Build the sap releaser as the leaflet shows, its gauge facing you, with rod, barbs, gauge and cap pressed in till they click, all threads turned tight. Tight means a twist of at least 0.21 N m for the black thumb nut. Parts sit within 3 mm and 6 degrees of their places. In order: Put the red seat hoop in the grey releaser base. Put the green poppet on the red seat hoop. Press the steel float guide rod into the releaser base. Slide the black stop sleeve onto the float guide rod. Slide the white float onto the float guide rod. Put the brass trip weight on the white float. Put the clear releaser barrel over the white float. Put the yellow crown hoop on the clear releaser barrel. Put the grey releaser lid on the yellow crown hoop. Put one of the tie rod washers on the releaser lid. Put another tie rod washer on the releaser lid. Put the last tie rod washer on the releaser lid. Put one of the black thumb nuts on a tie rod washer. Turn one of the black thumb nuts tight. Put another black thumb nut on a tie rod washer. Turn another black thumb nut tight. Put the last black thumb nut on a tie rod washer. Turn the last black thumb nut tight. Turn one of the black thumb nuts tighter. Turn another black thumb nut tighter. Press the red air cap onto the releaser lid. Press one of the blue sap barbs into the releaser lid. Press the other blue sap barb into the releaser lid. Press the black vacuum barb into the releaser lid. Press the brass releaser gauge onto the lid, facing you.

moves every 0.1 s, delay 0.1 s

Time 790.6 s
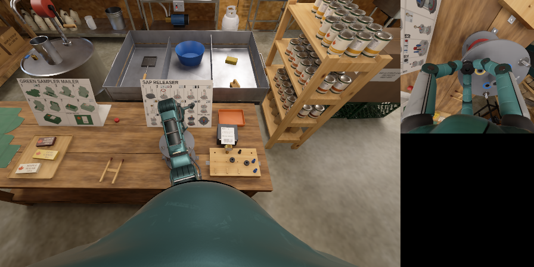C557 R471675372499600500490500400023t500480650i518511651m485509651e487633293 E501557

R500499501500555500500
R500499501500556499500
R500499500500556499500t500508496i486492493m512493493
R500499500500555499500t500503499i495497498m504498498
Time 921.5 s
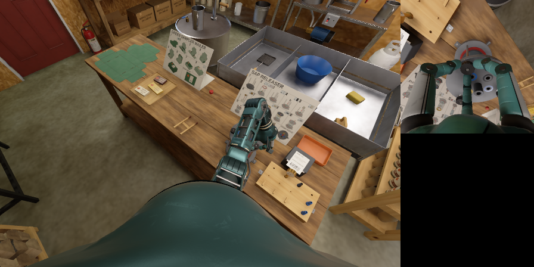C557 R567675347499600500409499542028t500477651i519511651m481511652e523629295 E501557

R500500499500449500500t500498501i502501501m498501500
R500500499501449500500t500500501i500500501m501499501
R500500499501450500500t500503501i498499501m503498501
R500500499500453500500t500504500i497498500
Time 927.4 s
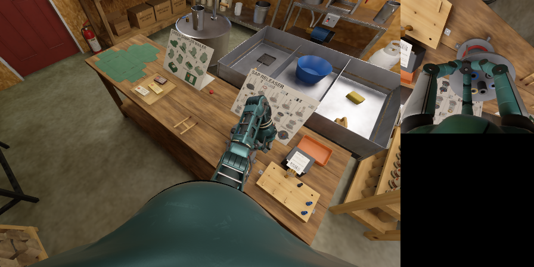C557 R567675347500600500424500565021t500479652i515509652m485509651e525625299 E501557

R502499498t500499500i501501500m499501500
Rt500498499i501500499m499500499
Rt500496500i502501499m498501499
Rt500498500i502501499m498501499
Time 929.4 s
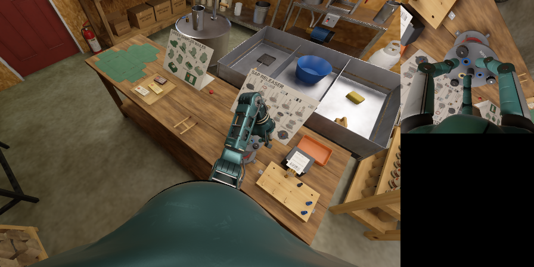C557 R562665351505600508407502536038t500473652i524514652m476514652e520630295 E501557

R486500512498473499500
R486500512498472499500
R487500512498472499500
R487500512498473499500
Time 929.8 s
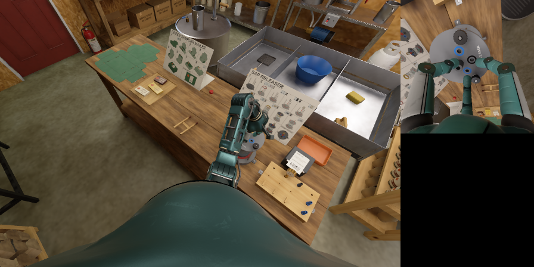C557 R556665357503600506400504495038t500473652i524514652m476514652e517632294 E501557

R487500512498473500500
R487500512499472500500
R487500512499472500500
R486502512498473500500
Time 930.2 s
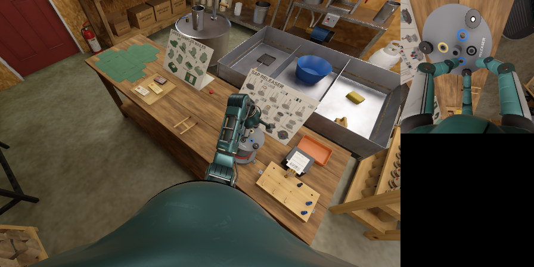C557 R551665362502600504411504455038t500473652i524514652m476514652e515633293 E501557

R487503512498474500500
R489505511499476500500
R491508509499479501500
R493513506499484501500
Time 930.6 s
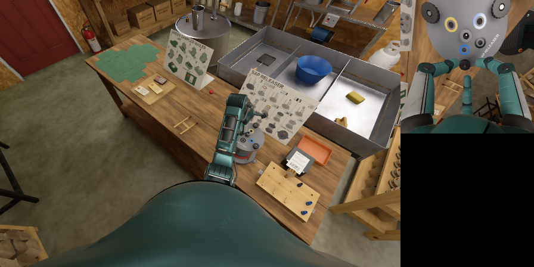C557 R545666367501600502435502424038t500473652i524514652m476514652e515633294 E501557

R495517504499489501500
R497518502499494500500
R499516501
R499510500
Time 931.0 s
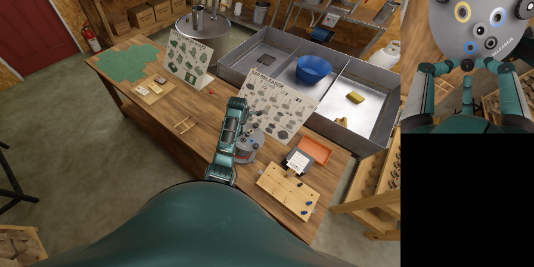C557 R543673369500600500449500414038t500473652i524514652m476514652e514633293 E501557

hold
hold
hold
Rt500502500i498499500m502499500
Rt500507500i493496500m506496500
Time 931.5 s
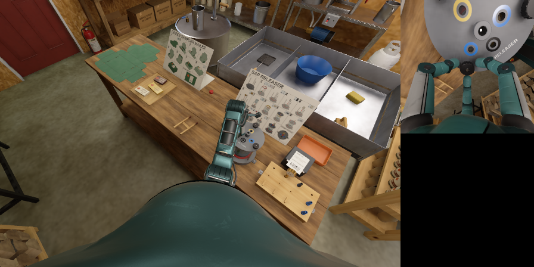C557 R542675369500600500449500414038t500473652i524514652m476514652e514633292 E501557

Rt500503500i498499500m502499500
Rt500508497i489493495m511494495
Rt500501500i498499500m501499500
Rt500500501i502501501m498501501
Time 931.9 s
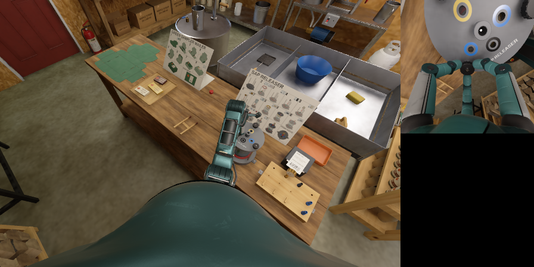C557 R543675369500600500449500414025t500480651i518510651m482510651e514633292 E501557

Rt500510496i486492493m513493494
Rt500522488i471484481m528484482
R500500501500504501500t500529481i464479470m536479471
R500499501500523501500i466480472m534480473
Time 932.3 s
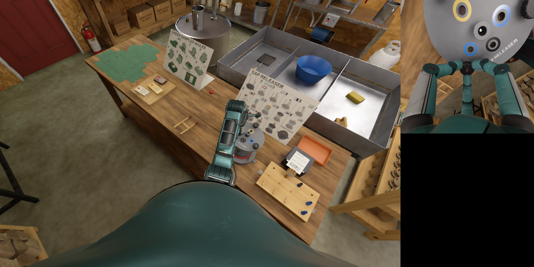C557 R542676369500600500449500414021t500481651i516509651m484509651e514633292 E501557

R500499501500543500500
R500499501500553499500
R500499501500555499500
R500499501500556500500
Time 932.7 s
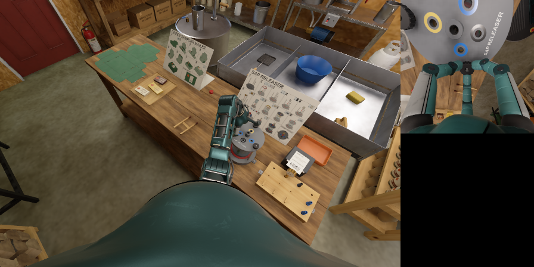C557 R542676369500600500408500460021t500481650i516509651m484509650e512630297 E501557

R500499500500556500500
R500499500500556499500
R499498500499553499500t500526484m532481473
R499498499499534500500
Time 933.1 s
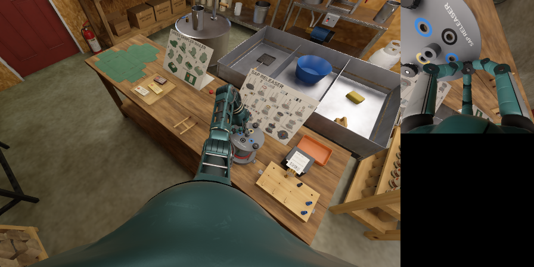C557 R543676369500600501408500538020t500483650i518510651m485509650e512620309 E501557

hold
R498498499500504500500
hold
hold
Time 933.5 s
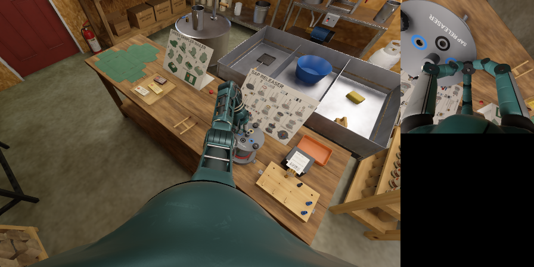C557 R543676369500600500417500555020t500483650i518510651m485508650e514613314 E501557

Rt500519489i471483480m525486482
Rt500507497i489493495m509495495
Rt500499500i500500501m500500501
Rt500499500i501500500m499500500
Rt500499499i501500499m499501499
Rt500500499
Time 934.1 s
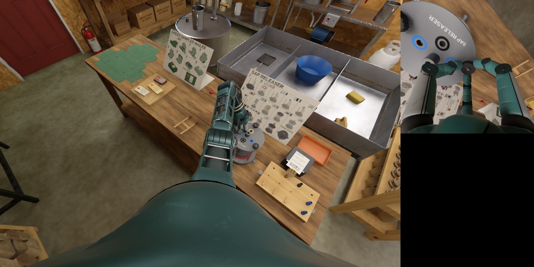C557 R543675369500600500417500556025t500480651i520511652m483510651e514613314 E501557

Rm500500499
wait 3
R499490500
R500480499t500501499i501501500
R505476497500498500500
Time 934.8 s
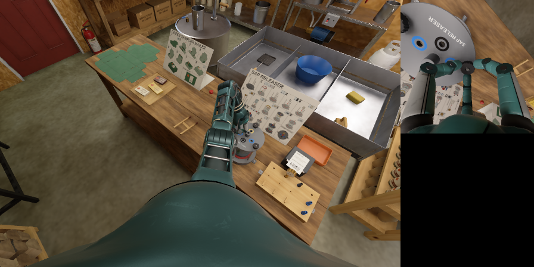C557 R543674369500600500417500556027t500479650i520512651m482510650e514613314 E501557

R512479493500494500500t500497501i502501501m497502501
R523485486500489500500t500495502i502501501m495503502
R534491480500485501500t500495502i502501501m495503502
R544495474499481500500t500496502i502501501
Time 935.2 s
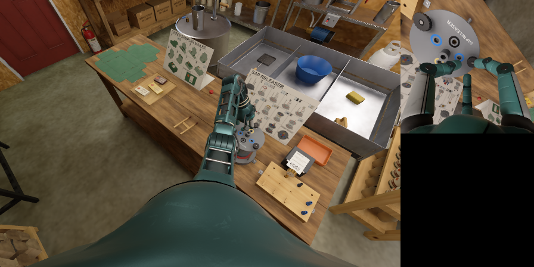C557 R548665366500600500413500549031t500477650i522513652m480511651e516617311 E501557

R549497471499478500500m498501501
R550499469500476500500
R551499469500476500500
R551499470500476500500
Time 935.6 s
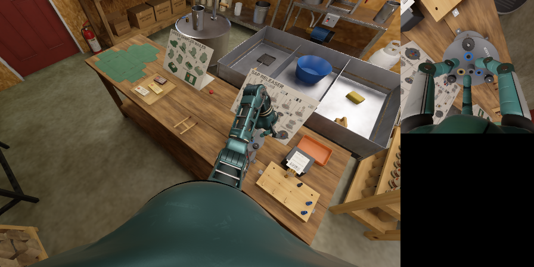C557 R568663354499600500402499519037t500473652i523513652m477513652e524625300 E501557

R550499471500476500500
R546499472500478499500
R542499474500481499500
R535500479500484500500
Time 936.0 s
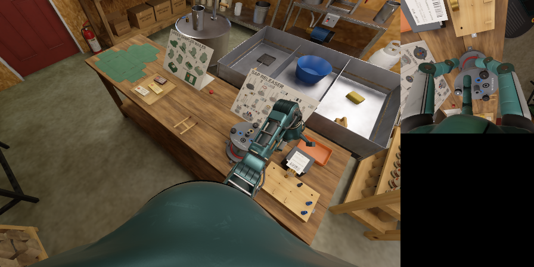C557 R589663341499600500401499485037t500473652i523513652m477513652e534628290 E501557

R528499483501486500500
R521499487501490499500
R514500491500493499500
R507500496
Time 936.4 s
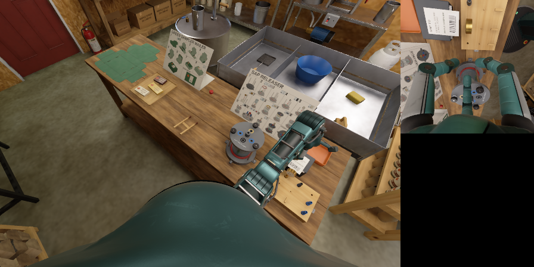C557 R602663334500600500407500465037t500473652i523513652m477513652e540628285 E501557

hold
hold
hold
B500500503
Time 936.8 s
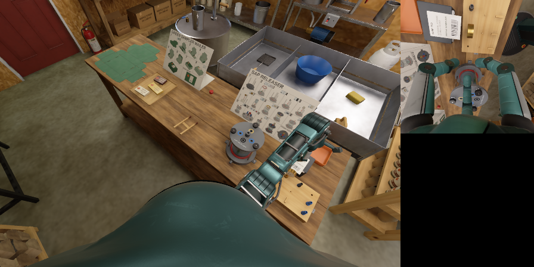C557 R604663332500600500408500462037t500473652i523513652m477513652e542627284 E501557

B500500512
B500500526
R499500501 B500500540
R498500501 B500500551
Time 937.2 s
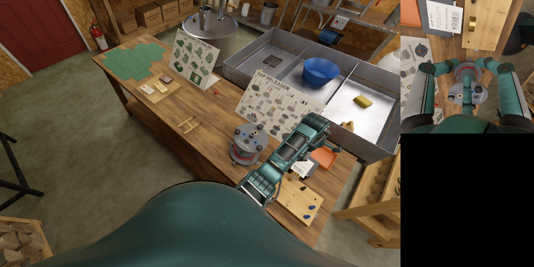C557 R604663333500600500408500462037t500473652i523513652m477513652e542627284 E501557

B500500561
R499500501 B500500568
B500500573
R499499500 B500500576
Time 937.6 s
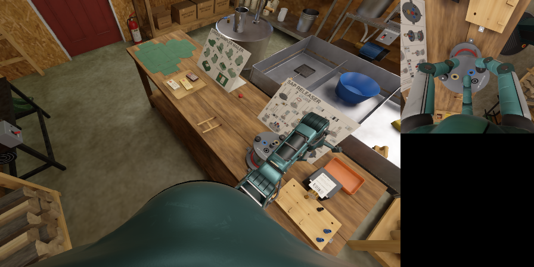C557 R604663333500600500408500462037t500473652i523513652m477513652e543627283 E501557

B500500575
B500500572
R500500500 B500500567
B500500560
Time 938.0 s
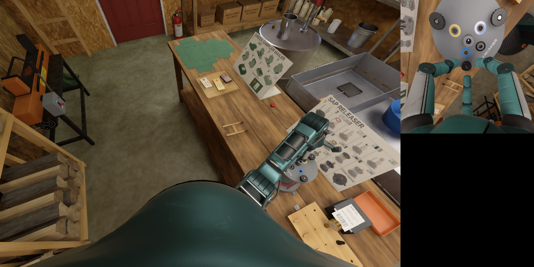C557 R604663333500600500408500462037t500473652i523513652m477513652e543627283 E501557

B500500550
R501500499 B500500538
B500500525
R501500499 B500500512
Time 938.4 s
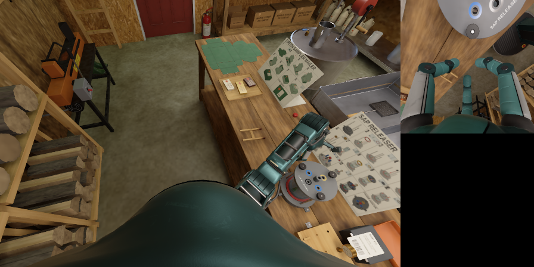C557 R604663333500600500408500462037t500473652i523513652m477513652e542627284 E501557

R501500498 B503500503
B510500499
B519500499
R500501504 B528500499
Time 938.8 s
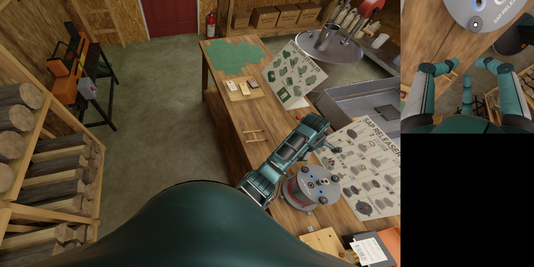C557 R604662333500600500408500462037t500473652i523513652m477513652e541628285 E501557

B536500500
B544500500
B550500501
B556500501
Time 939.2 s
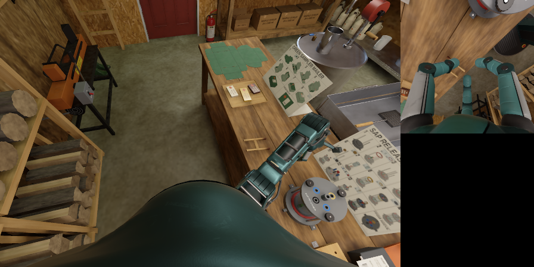C557 R604663333500600500408500462037t500473652i523513652m477513652e541627282 E501557

B561500500
B565500500
B568500500
B570500501
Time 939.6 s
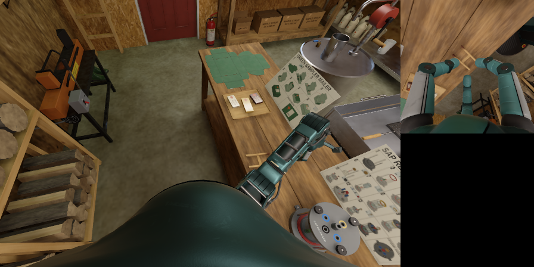C557 R604663333500600500408500462037t500473652i523513652m477513652e541627281 E501557

B571500501
B570500501
B568500500
B566500500
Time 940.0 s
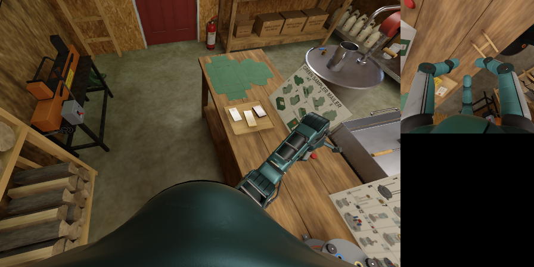C557 R604663332500600500408500462037t500473652i523513652m477513652e541627280 E501557

B563500500
B558500501
B552500501
B546500500
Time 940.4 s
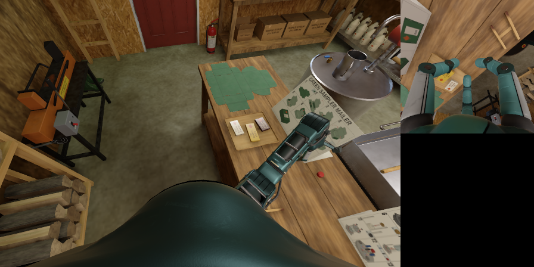C557 R604663332500600500408500462037t500473652i523513652m477513652e541627281 E501557

R500499497 B539500500
B531500500
B523500500
B515500500
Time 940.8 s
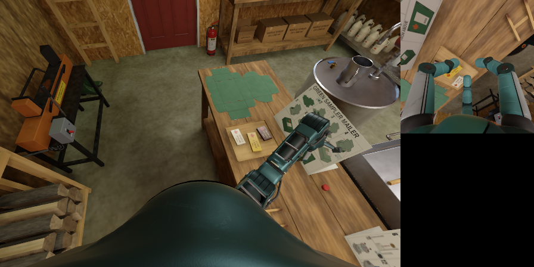C557 R604663332500600500408500462037t500473652i523513652m477513652e541627282 E501557

hold
B501500496
B499500487
B499500477
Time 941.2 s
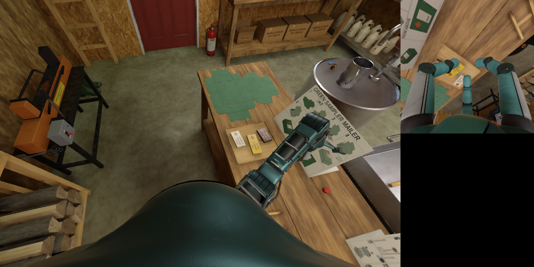C557 R604663332500600500408500462037t500473652i523513652m477513652e541627284 E501557

R501500500 B500500467
B500500459
B500500451
R501500499 B500500444
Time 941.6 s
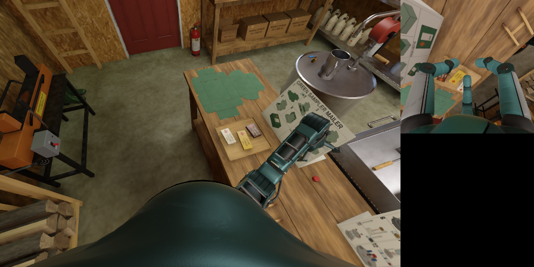C557 R604663332500600500408500462037t500473652i523513652m477513652e541627285 E501557

B500500438
B500500432
B500500427
R500500500 B500500423
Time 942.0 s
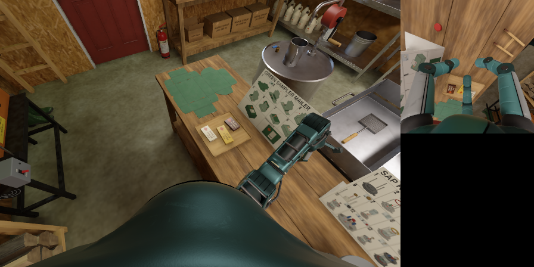C557 R604663332500600500408500462037t500473652i523513652m477513652e540627285 E501557

B500500421
B500500419
B500500418
B500500418
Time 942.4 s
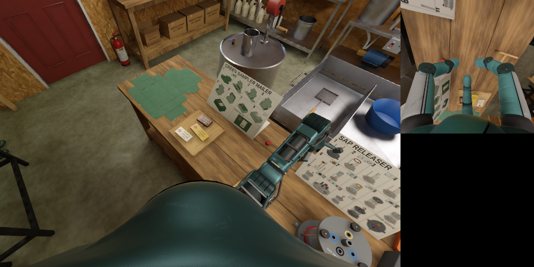C557 R604663332500600500408500462037t500473652i523513652m477513652e540627285 E501557

B500500419
B500500422
B500500426
B500500431
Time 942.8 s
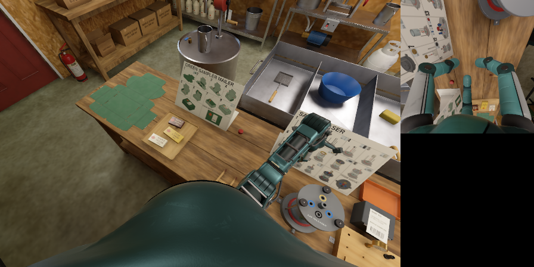C557 R604663332500600500408500462037t500473652i523513652m477513652e540627285 E501557

B500500437
B500500443
B500500450
R499500501 B500500458
